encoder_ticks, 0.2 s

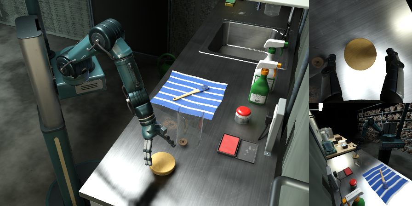R joints 101 -48 40 118 43 -11 61, 251 -477 70, 19 -46 -87, -93 -37 0, 106, tips 0 -64 122, 10 63 123, -10 63 123. Torso joints 800. Camera -55 -1186 918, 29 73 -62, 93 -37 0
3201,1497,2508,3395,2534,1923,2742,106,0,-64,122,10,63,123,-10,63,123,800

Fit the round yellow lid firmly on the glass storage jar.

3222,1468,2542,3372,2517,1913,2768,106,0,-64,122,10,62,123,-10,62,124,800
